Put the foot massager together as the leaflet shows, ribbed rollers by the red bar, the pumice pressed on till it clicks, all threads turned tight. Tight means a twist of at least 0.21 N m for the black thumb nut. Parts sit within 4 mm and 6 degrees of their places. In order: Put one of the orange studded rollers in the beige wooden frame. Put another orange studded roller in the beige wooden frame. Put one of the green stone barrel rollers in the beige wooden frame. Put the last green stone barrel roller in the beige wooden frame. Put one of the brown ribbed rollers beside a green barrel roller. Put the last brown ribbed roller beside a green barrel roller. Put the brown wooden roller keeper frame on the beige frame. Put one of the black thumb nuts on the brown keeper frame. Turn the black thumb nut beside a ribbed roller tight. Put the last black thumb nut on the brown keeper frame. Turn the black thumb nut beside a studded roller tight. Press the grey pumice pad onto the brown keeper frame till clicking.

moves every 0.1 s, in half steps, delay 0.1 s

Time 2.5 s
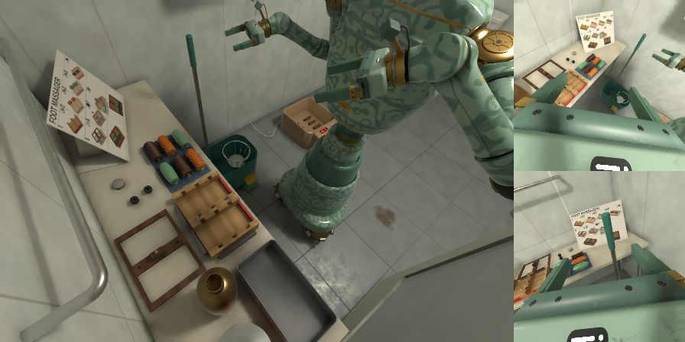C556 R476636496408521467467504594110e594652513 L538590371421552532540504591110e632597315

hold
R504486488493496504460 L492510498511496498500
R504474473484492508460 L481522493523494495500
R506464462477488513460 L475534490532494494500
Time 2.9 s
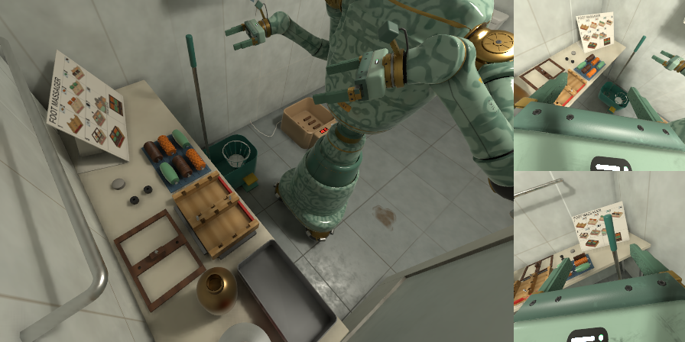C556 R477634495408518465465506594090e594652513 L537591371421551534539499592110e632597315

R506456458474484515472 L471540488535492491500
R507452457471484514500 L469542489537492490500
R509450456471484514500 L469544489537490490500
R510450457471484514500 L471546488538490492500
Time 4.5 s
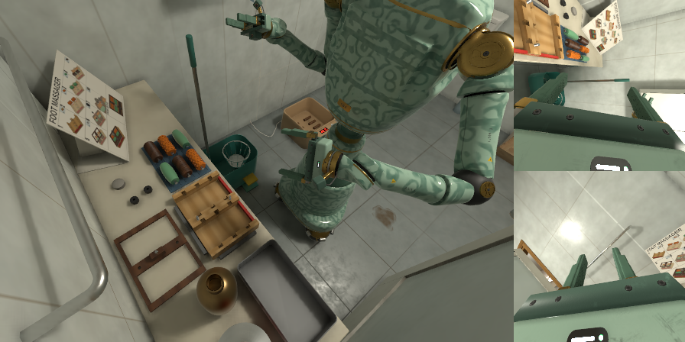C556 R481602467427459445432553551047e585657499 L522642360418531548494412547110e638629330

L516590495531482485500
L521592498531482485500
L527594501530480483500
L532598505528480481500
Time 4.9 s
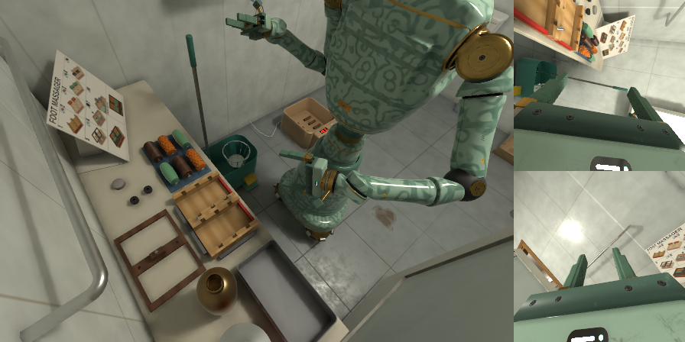C556 R481602467427460444432553551047e585657499 L526662360415530544479405524110e644637337

L536594507528480481500
L543598510528480481500e531522532
L548598514528480481500
L552598521526480481500
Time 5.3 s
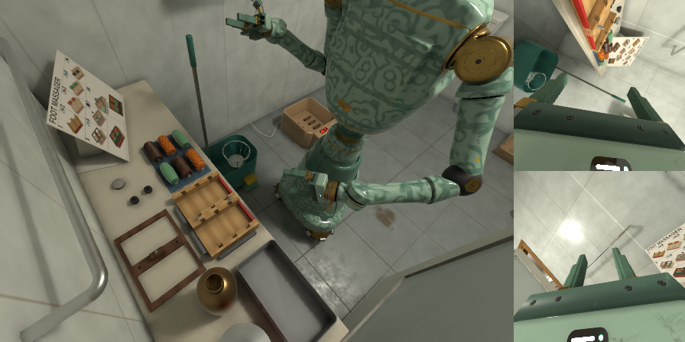C556 R481602467427460444432553551047e585657499 L535682362414534538464407500110e650643344

L556596523525480479500
L562594529525480479500
L567590533525480479500
L569586536523482480500e535510539
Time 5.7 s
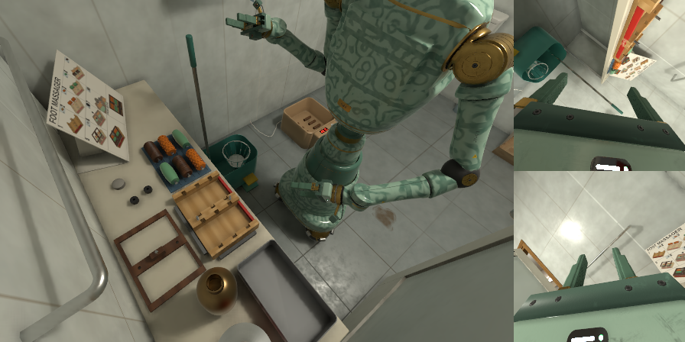C556 R481602467427460444432553551047e585657499 L547702367414540532452415477110e657648354

L572582541523482480500
L576580543522482478500
L577576545522482478500
L577574545522482478500
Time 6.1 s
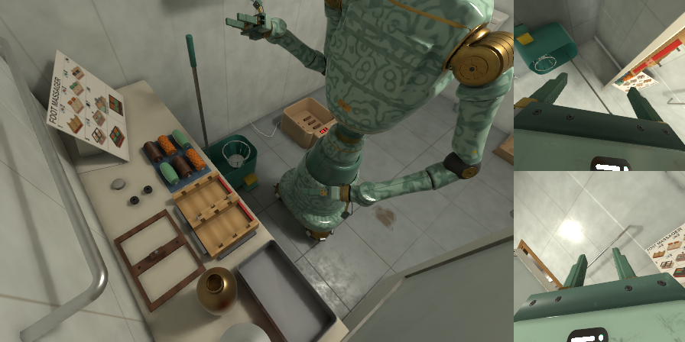C556 R481602467427460444432553551047e585657499 L563719376417548528445429457110e665650363

L577572548520482480500
L580570548519482478500e526502547
L582568552519482478500e524500547
L582566552520482480500e518502553
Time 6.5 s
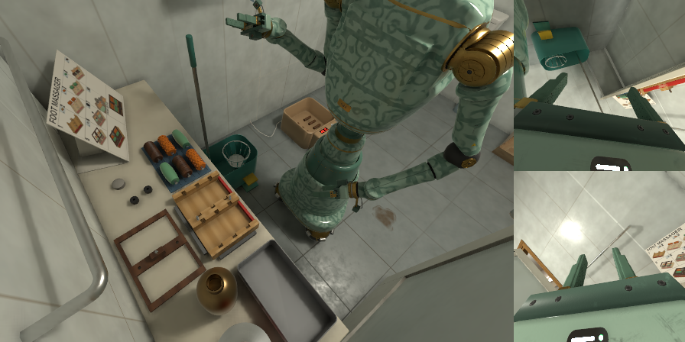C556 R481602467427460444432553551047e585657499 L580734386421557525442446439110e671651375

L579564551518484481500e513504563
L566552543515488483500
L549538530511490488500
L527520516
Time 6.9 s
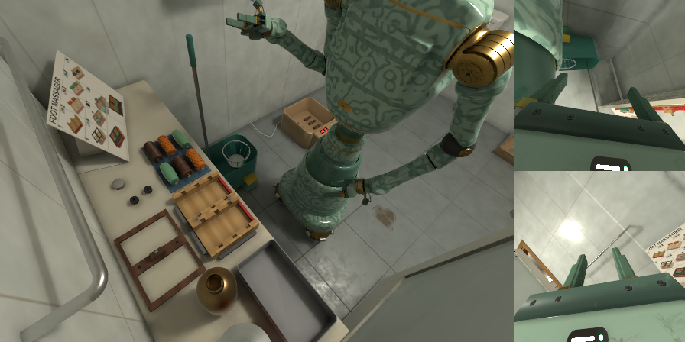C556 R481602467427460444432553551047e585657499 L595746396427563525443462427110e674651386

L510508508502498496500
L500500500
hold
hold
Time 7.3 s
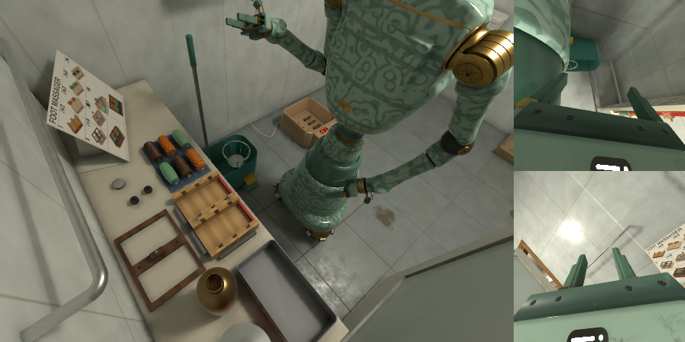C556 R481602467427460444432553551047e585657499 L597748397428565524443465425110e675652389

hold
R500496500498500501500
R501488497494498502500e496500501
R498476494489498505500e487502506
R497464492483496507500e479502509
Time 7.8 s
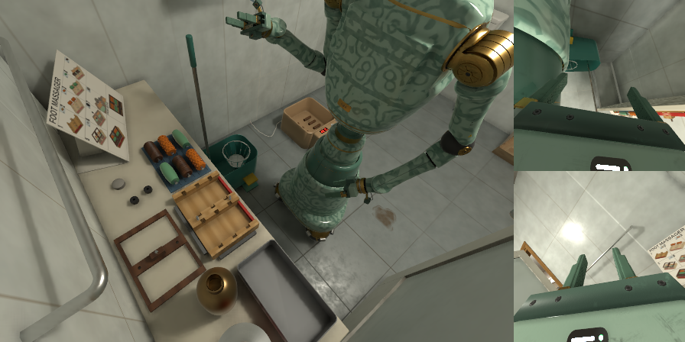C556 R481601467428458445431553549047e585657499 L597748397428565524443465426110e675651388

R496454491476494507500e472504509
R495444489468492506500e464502511
R492440488464490504500e457502514
R490440488461488502500e451502516
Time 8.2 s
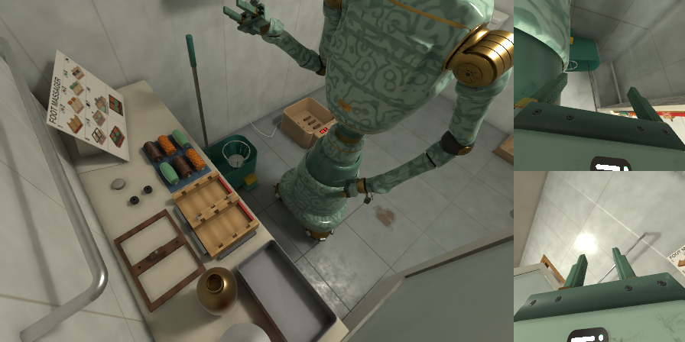C556 R480591465433446450427557537047e579658501 L597748397428565524443465426110e675651388

R487444487457486497500e446500516 L500500500
R482454483456484488500e442498517
R475464476456482481500e436494518
R469480468461482473500e433490522
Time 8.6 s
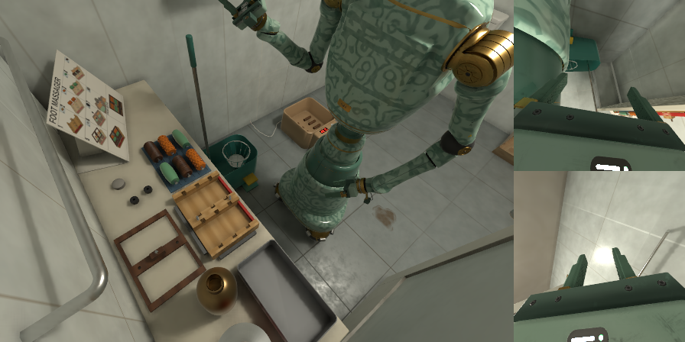C556 R476578461435433464427568506047e567658505 L597748397428565524443464426110e675651388

R461502456469480463500e430484525
R459524445476480456500e428480528
R459546434484480451500e426474530
R463568426497482445500e425468532
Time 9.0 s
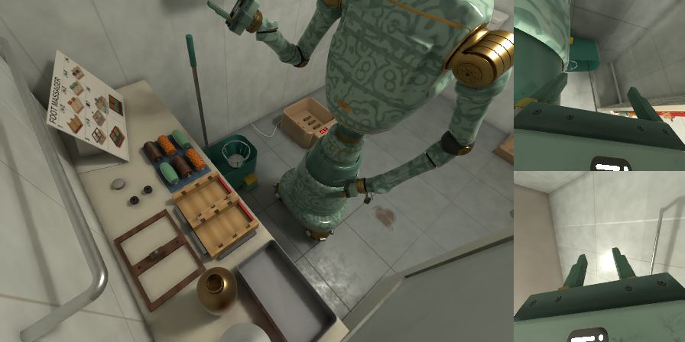C556 R469579453425442468445582482047e552655509 L597748397428565524443464426110e675652388

R472596421510484438500e425462532
R482630418523486432500e427456531
R493662421534486428500e430454525
R505694432544488425500e433454518
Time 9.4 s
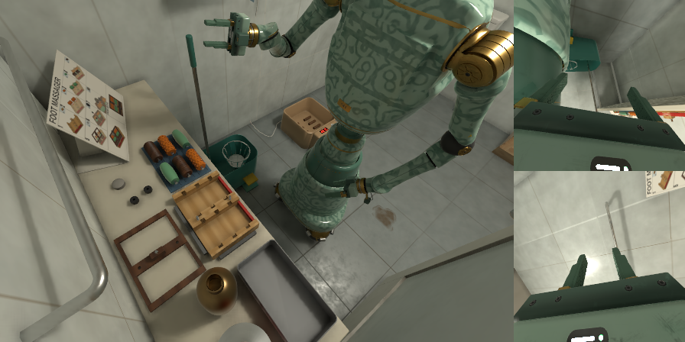C556 R463603434411487456493599484047e537648515 L597748397428565524443465426110e675652388

R521714455553490427500e441456512
R533720488558496428500e446456509
R541710526563502435500e449456507
R543690565565506443500e455458508
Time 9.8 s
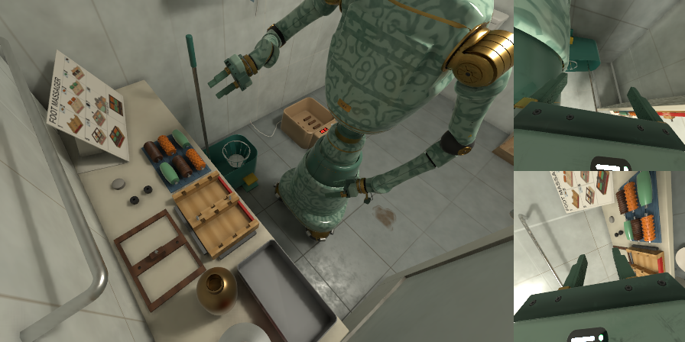C556 R467648427422548459544588521047e525639518 L597748397428565524443465426110e675651388

R543662594567508449500e462460511
R539632613564512455500e468462509
R531602621560514463500e472464509
R528578623557512470500e477468508
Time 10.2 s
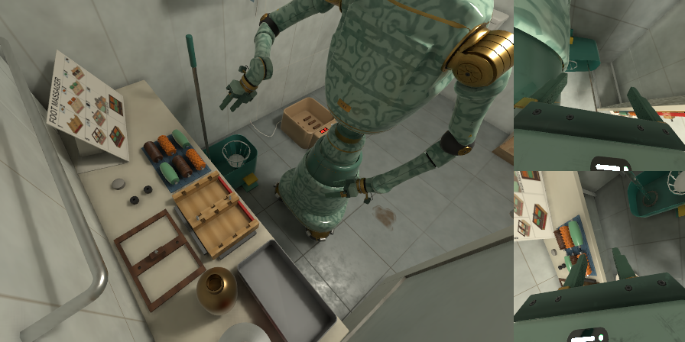C556 R476680447444583496571550549047e517630520 L597748397428565524443465426110e675651388

R524554616553512475500e481472508
R520536604543512479500e486478504
R514522587535510484500e490482507
R511514567528508489500e491486504
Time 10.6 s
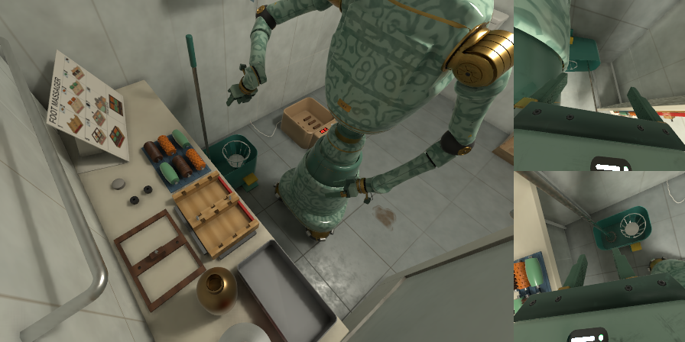C556 R480692471460586531581518555047e513624523 L597748397428565524443465426110e675651388

R507508548521506491500e494490502
R506502527511504495500
hold
hold
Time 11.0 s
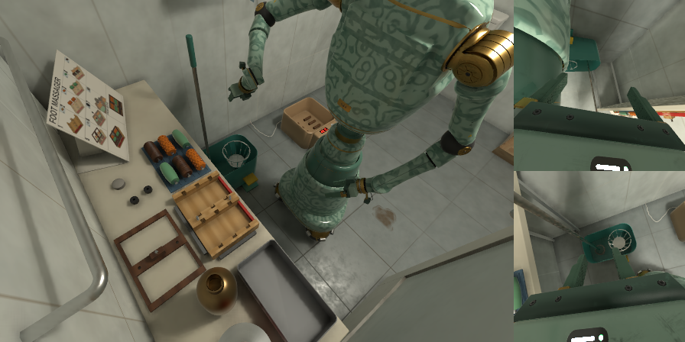C556 R482693480466584543584507554047e512622524 L597748397428565524443465426110e675651388

hold
hold
R500500500 B501500500
B504502501
B508505502
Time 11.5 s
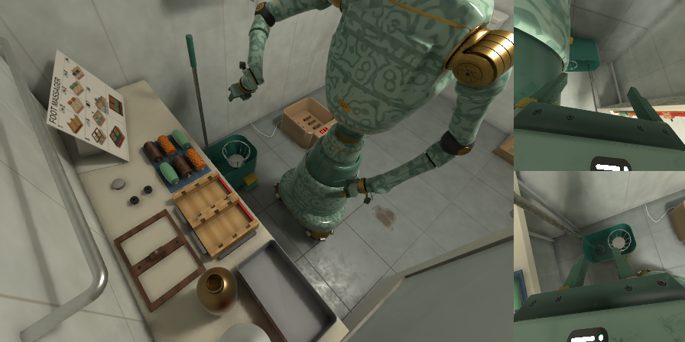C556 R482693480466584543584507554047e512622524 L597748397428565524443464426110e674651388

B512508503
B517510503
B521512504
B524514505
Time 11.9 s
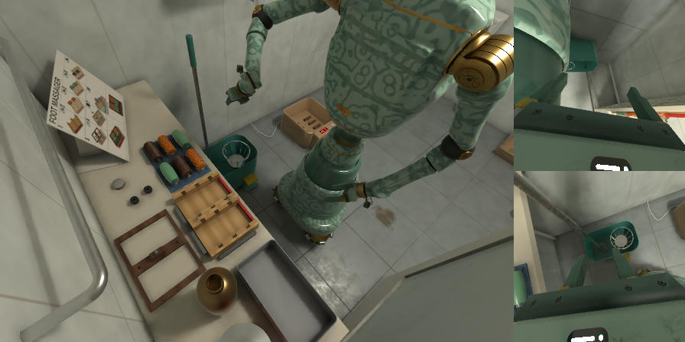C556 R479693474465584542584507554047e509622517 L595748391427565524444464425110e673651384

B528517506
B531519507
B533520507
B536521508
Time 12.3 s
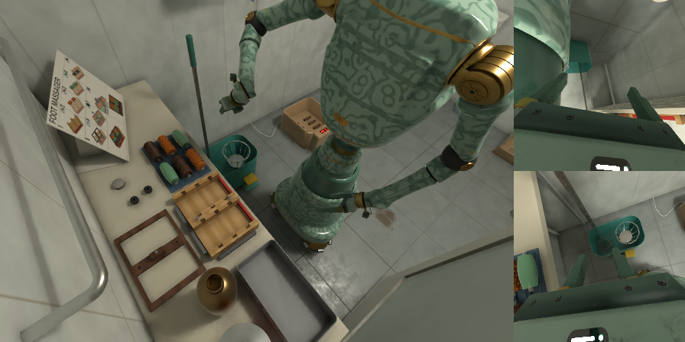C556 R473693457464584542583507556047e503622503 L590748377427565522445464424110e668651372

B537521508
B538522508
B539523508
B538522508
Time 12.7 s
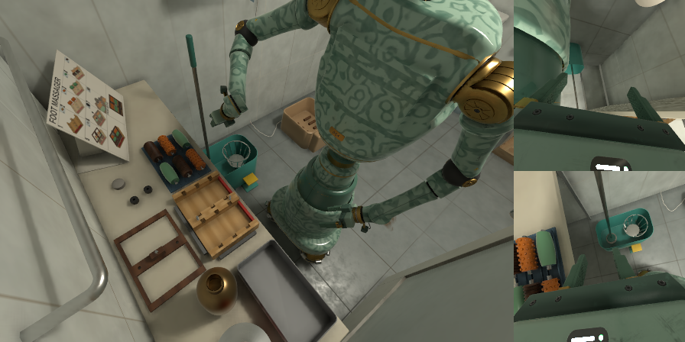C556 R466693440464584541581507558047e494622484 L585748362427565521447464423110e663651357

B537522508
B535521508
B533520507
B531518507
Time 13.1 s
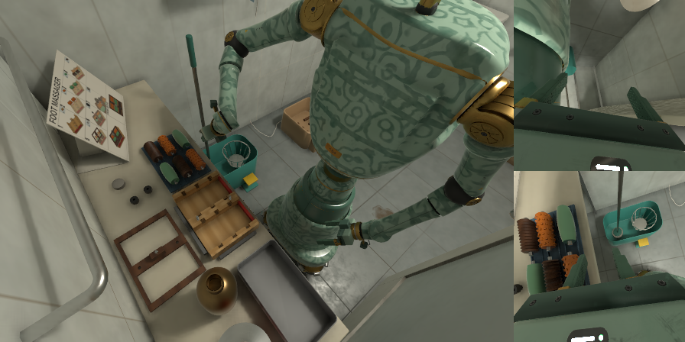C556 R458693417463584540580507560047e486622465 L579748342426565519449465422110e658651342

B528516506
B525515505
B521513504
B517510504
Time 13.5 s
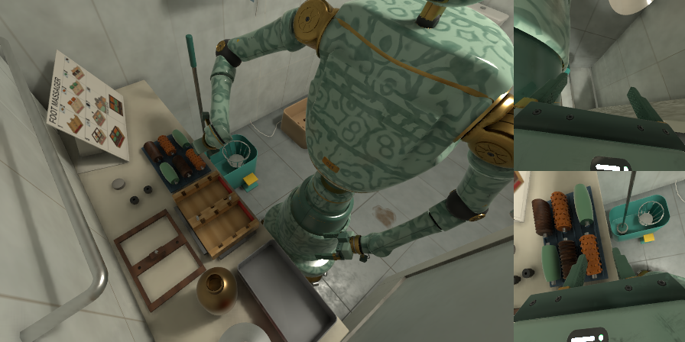C556 R453693402462584539579507561047e480622449 L575748329426565518450465421110e654651329

B513507503
B509505502
hold
hold
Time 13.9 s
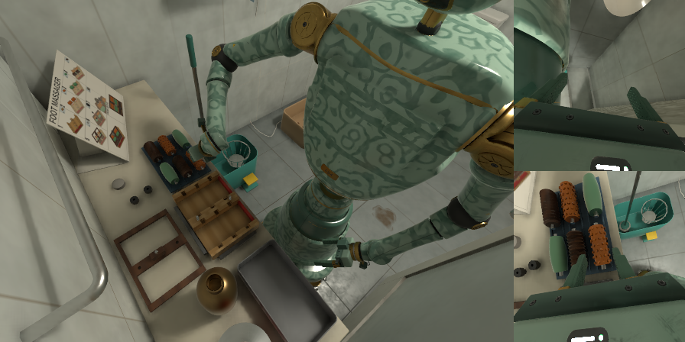C556 R451693395462584539578507562047e477622442 L574748324426565517451465420110e652651324

hold
hold
hold
hold
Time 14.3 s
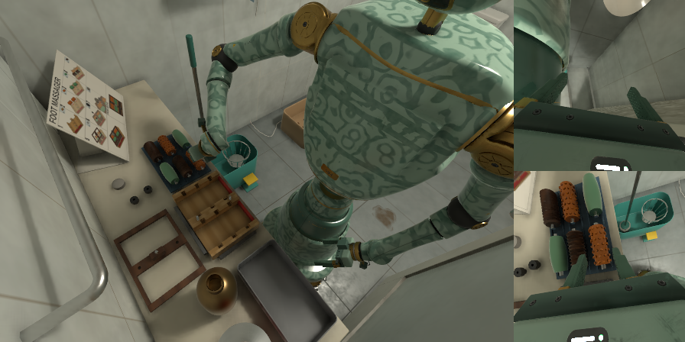C556 R451693396462584539578507562047e477622442 L574748324426565517451465420110e652651323

hold
R492524505499502498500
R483548511
R480556518
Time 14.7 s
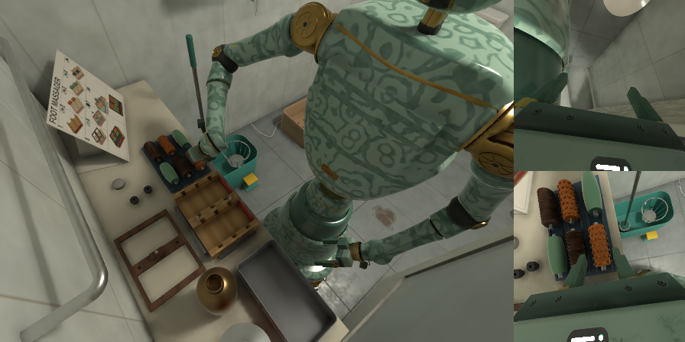C556 R450697397463584539579507561047e477622442 L574748324426565517451465420110e652651323

R482548519497500499500
R483542518
R485536517
R489520509
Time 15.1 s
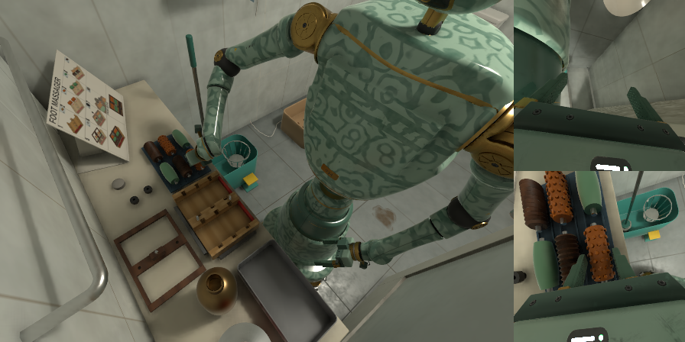C556 R446707400463585539579507560047e479625441 L574748324426565517451465420110e652651323

hold
R502500499
R502500499500500500481
R500500500
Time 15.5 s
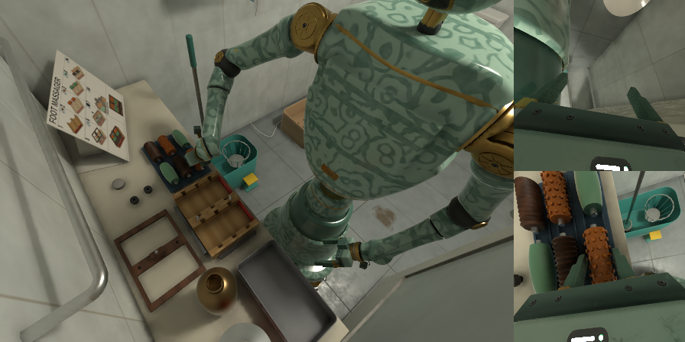C556 R445709401463585538579507561047e479625441 L574748324426565517451465420110e652651323

hold
hold
R500494500
R500470500
R501442497
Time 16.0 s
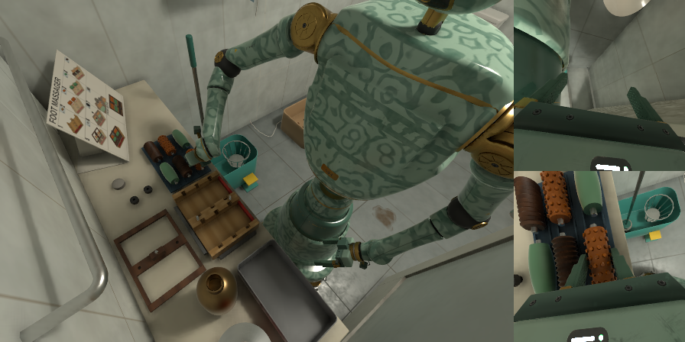C556 R445708401463585538579507561043e479625441 L574748324426565517451465420110e652651323

R504420488501500502500
R510416472
R516440441501500504500
R525472414500502507500
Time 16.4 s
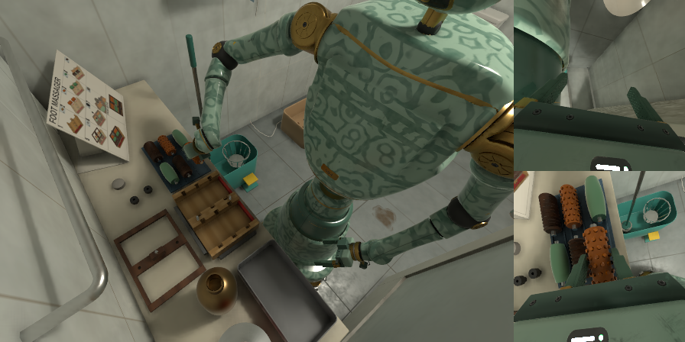C556 R446694398462585538579508561043e477620444 L574748324426565517451464420110e652651323

R531492401499502510500
R531496398499500510500
R531498398499500510500
R531498398498500508500
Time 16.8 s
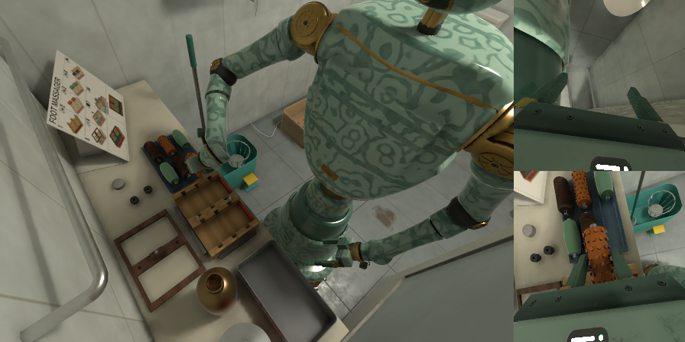C556 R452690379458582538579512560043e477628428 L574748324426565517451465420110e652651323

R533498397498500508500
R531496398499500510500
R532496400499500510500
R532496400498500508500
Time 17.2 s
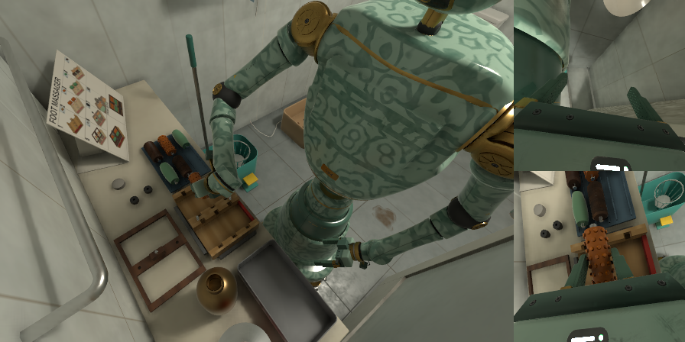C556 R458690360454580538579517559043e481635407 L574748324426565517451465420110e652651323

R532498400498498508500
R532500400497498509500
R530506404497500509500
R526516416497500507500
